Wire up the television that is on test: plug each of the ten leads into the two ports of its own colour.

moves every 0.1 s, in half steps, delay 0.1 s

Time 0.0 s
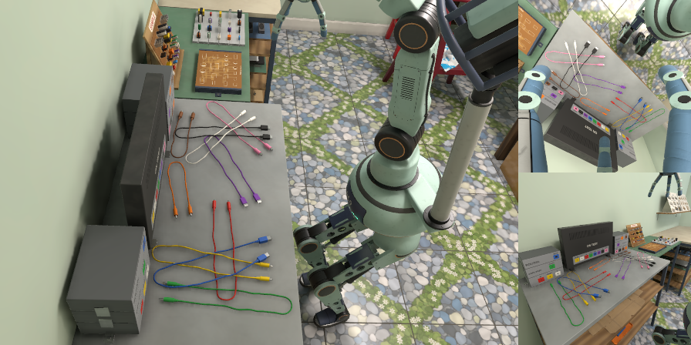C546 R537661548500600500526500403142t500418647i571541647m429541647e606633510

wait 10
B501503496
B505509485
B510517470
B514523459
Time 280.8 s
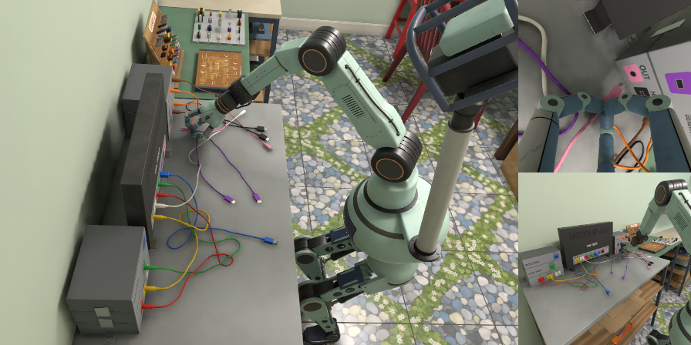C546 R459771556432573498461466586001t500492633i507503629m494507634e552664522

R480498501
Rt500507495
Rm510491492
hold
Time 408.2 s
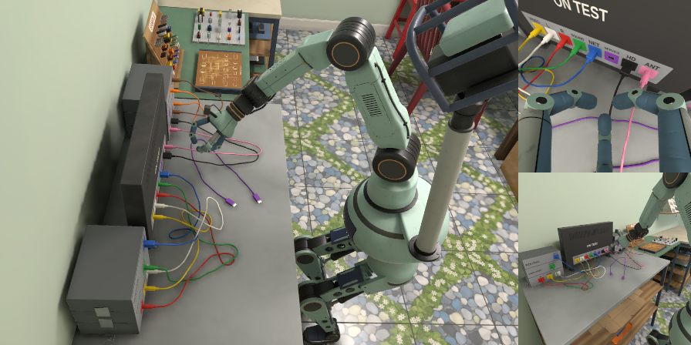C546 R472749512433563461480535591023t500481633i517510633m483510633e566648508

R509504489517470506500
R511504489517468506500
R511504491515468508500
R509504491515468508500
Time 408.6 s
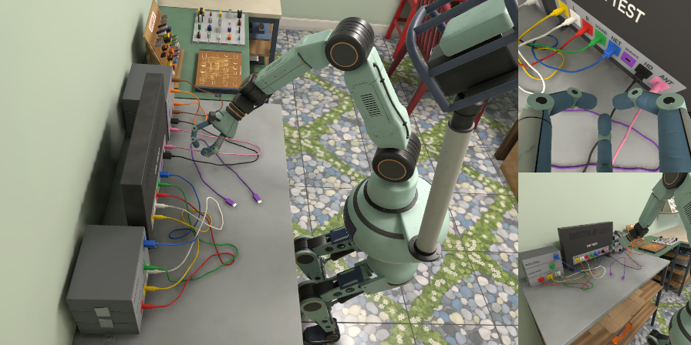C546 R474750510439565454457522588023t500481633i517510633m483510633e566648509

R507504489515468508500
R507504489515468508500
R509504489513466508500
R509504489513466508500
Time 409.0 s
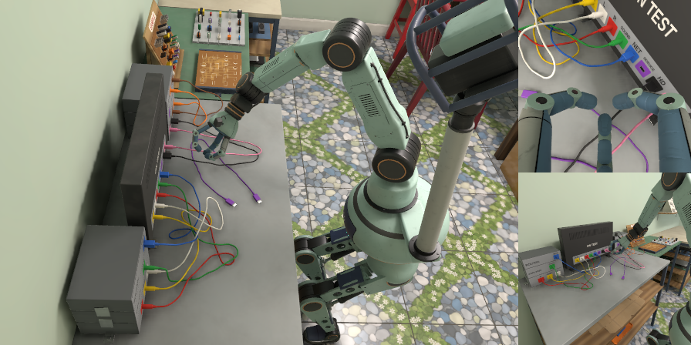C546 R477751507448567448435508576023t500481633i517510633m483510633e564649509

R507504491513468508500
R507506491513468508500
R509506489513466508500
R509506489513466508500
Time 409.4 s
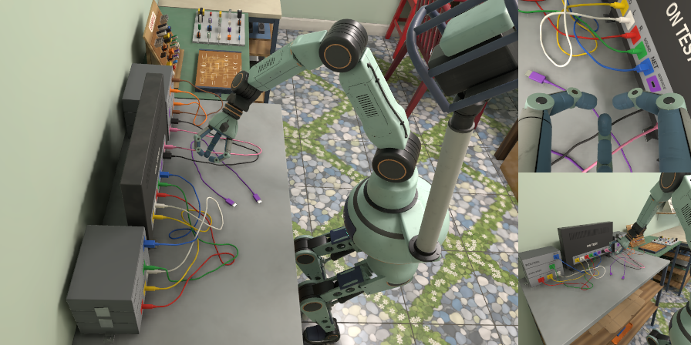C546 R479752505457570443418497557023t500481633i517510633m483510633e562651510

R507504489511468507500
R507506489511466507500
R507506489511466507500
R507506491511466507500
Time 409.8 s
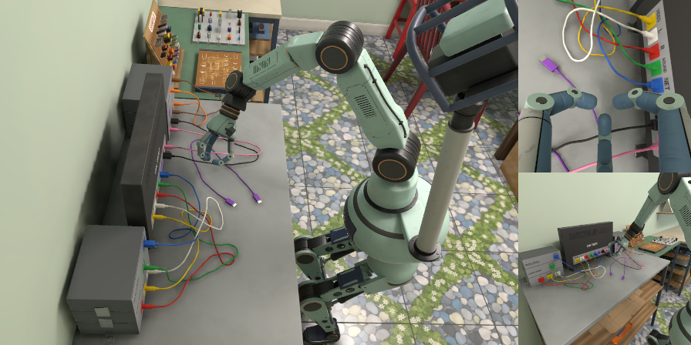C546 R481754502468573440407487534023t500481633i517510633m483510633e560652510

R507506489509466507500
R507508489509466507500
R507508491509466507500
R509508491509464507500
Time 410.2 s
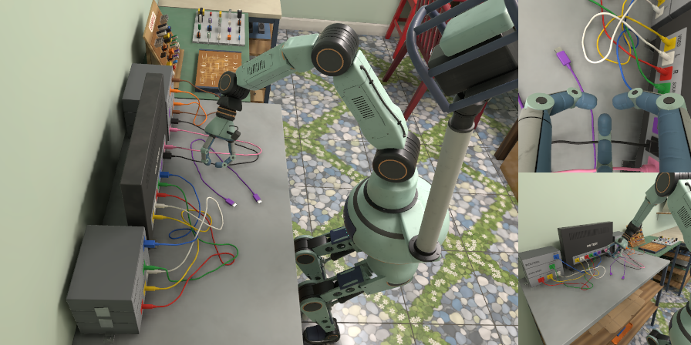C546 R483755500479576438402480507023t500481633i517510633m483510633e558654510

R507508489509464507500
R507508489507466507500
R507508491507466505500
R507510489507464505500
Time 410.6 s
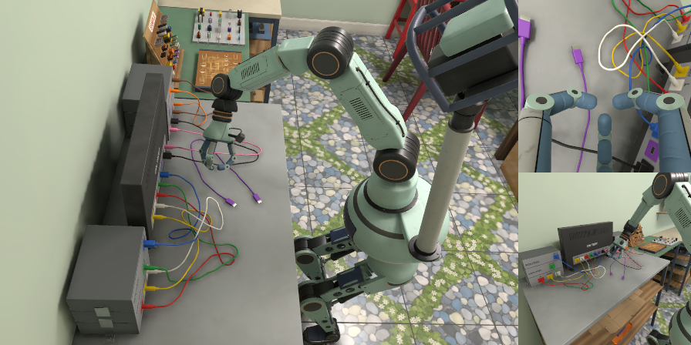C546 R485757498492579439405475480023t500481633i517510633m483510633e555657509

R507510489507464505500
R507508491505466505500
R505506495504480502500
hold
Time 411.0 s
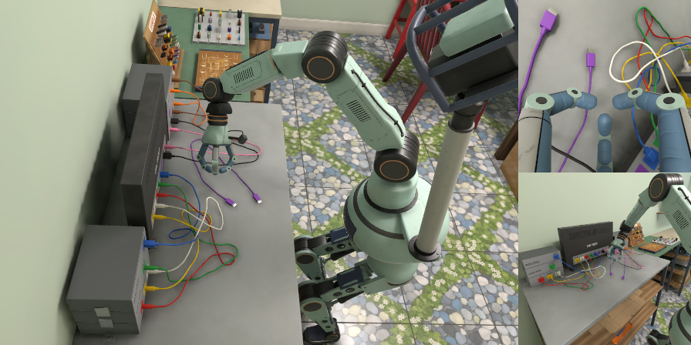C546 R487759496503582442413473458023t500481633i517510633m483510633e552659508

hold
R502504496502484502500
R505510491503468504500
R505516489503464504500
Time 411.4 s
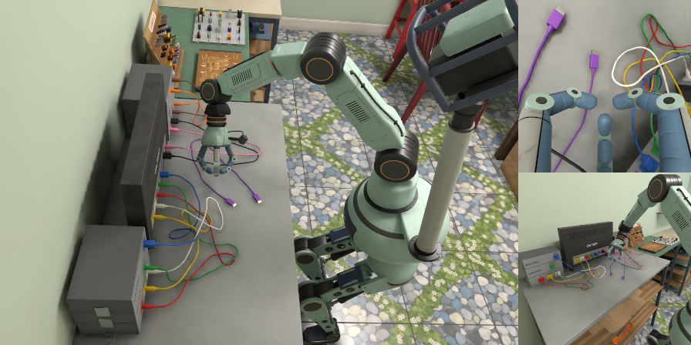C546 R488760495508582444420472447023t500481633i517510633m483510633e551660508

R505516489504464502500
R505516491504464502500
R507520491504464502500
R505522491504464501500
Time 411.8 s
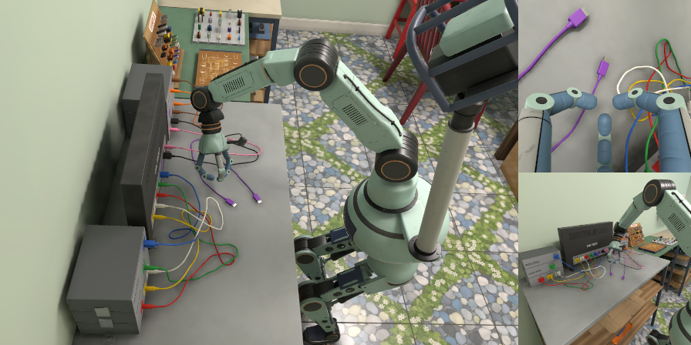C546 R490764493521584450438472427023t500481633i517510633m483510633e546664506

R505522491502466500500
R503516494502478500500
hold
hold
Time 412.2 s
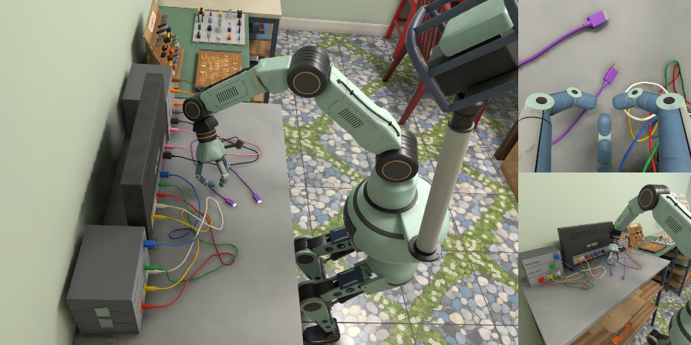C546 R491767492529585456451474417023t500481633i517510633m483510633e543668504

hold
R510512487500492500500
R519522474500482500500
R524526469500478500500
R524526471500480500500
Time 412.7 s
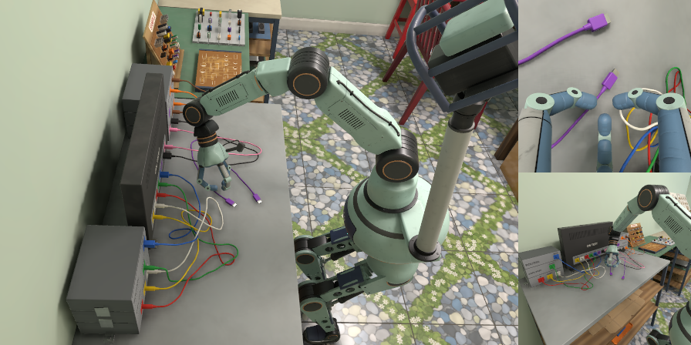C546 R494771488533585459460473412023t500481633i517510633m483510633e543668502

R517526480500488500500
R507524491
R502520496
R500514500
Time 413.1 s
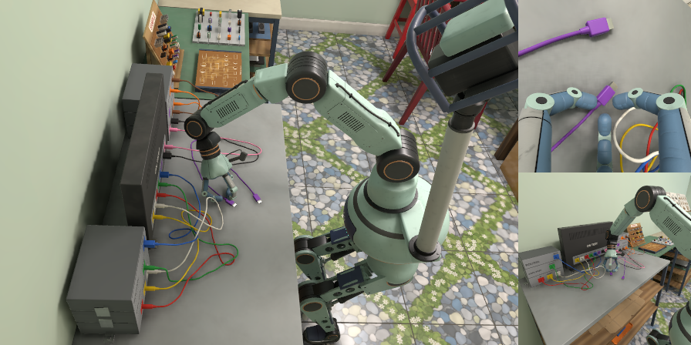C546 R497776485536585461465473410023t500481633i517510633m483510633e541670500

R500506500
R500504500
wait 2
R500502502
Rt500504500i496497500m504497500
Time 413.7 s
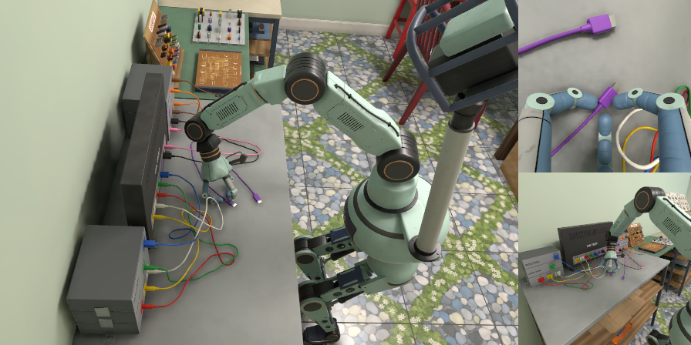C546 R497777485535585461465474410022t500482632i517510633m484510632e541670500

hold
R498502502t500504500i496497500m504497500
Rt500504500i496497500m504497500
Rt500504500i496498500m504497500
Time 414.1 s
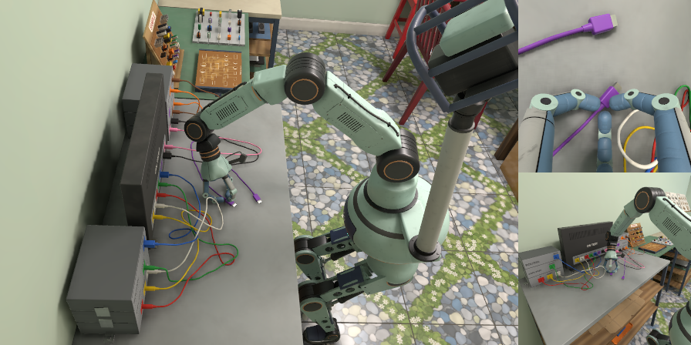C546 R496777486535585461465474410012t500486632i513507633m488507633e541670500

Rt500504500i495498500m504497500
Rt500504500i495498500m504498500
Rt500504500i495497500m504498500
Rt500501499i498499498m503499498
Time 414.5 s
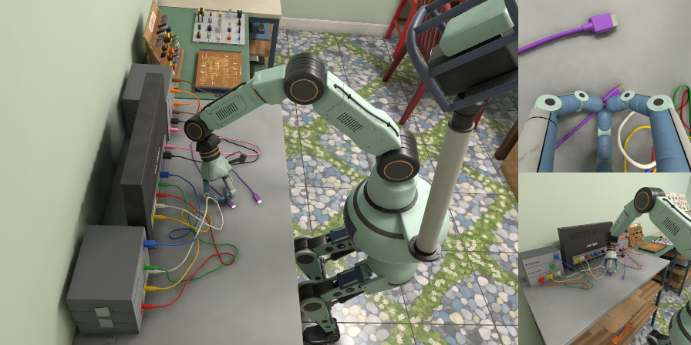C546 R496777486535585461465473410005t500489633i509505633m491505634e541670500

Rt500503497i496498496m505497495
hold
Rt500504497i498499499
R502498500t500502498m504497497
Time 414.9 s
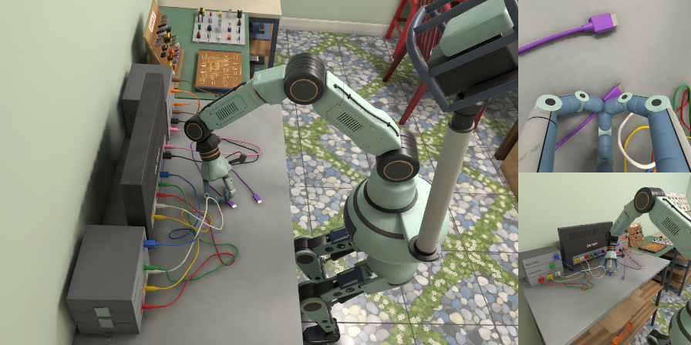C546 R496777486536585461465473410002t500490632i506504630m492505633e541670500

R500492500t500502499m504497498
R500486500i499499500
R500480500
R500474500
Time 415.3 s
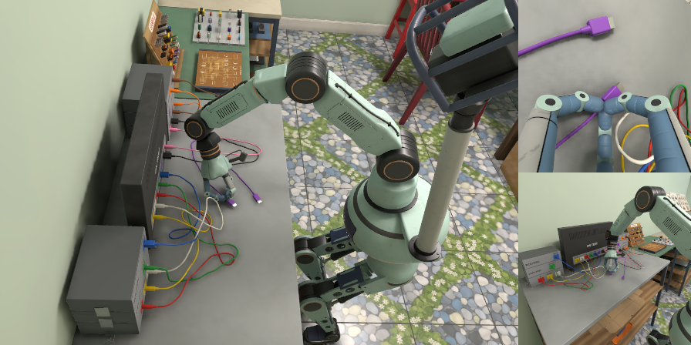C546 R497774486536585461465473410002t500489633i506503631m492505633e542669500

R498468500
R500464500
R500460500
R500460500
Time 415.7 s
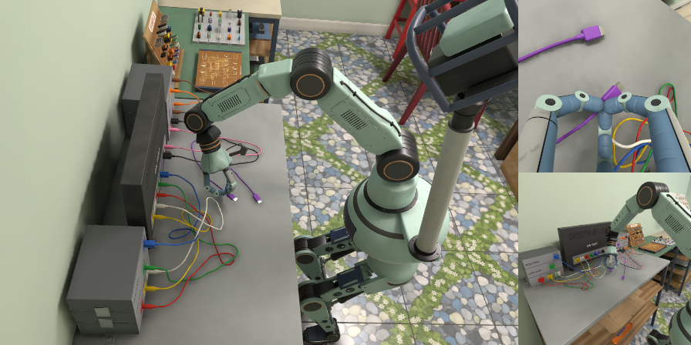C546 R496765486535585461465473410002t500489633i506503631m492505633e545665500

R500476500
hold
hold
R500500500
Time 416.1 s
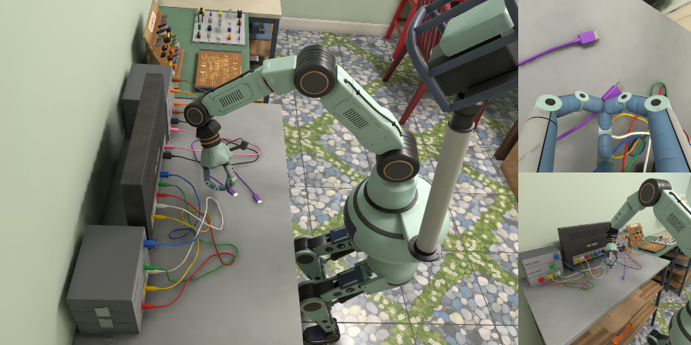C546 R496763486535585461465474410002t500489633i506503631m492505633e546664500

R500498500502500500500t500504498i497499499m505497496
R498490500512508502500t500506496i495497497m507495494
R498480500522516503500i494497496m508495493
R498478502528520506500t500506496m508494493
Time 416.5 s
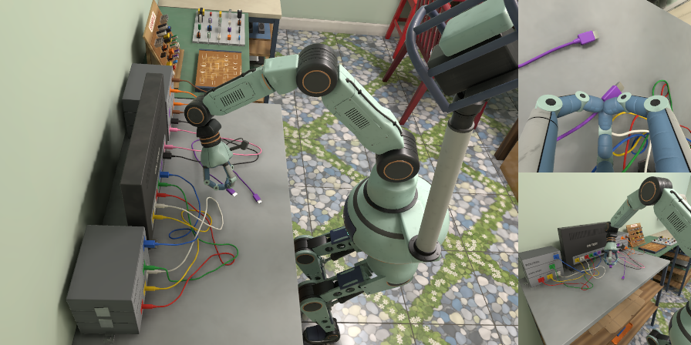C546 R496761486531590468458483411001t500490633i506503630m492505633e549661498

R494480503529524508500
R492484503527524508500
R491486505525524509500
R491488505523524509500
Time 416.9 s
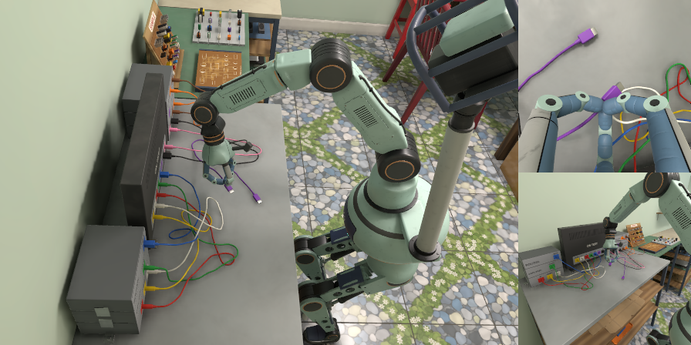C546 R494758487522596481445496417001t500490633i505503630m492505633e555654495

R491488505523526511500
R491490505523526513500
R491490505520526515500
R489492507518528514500
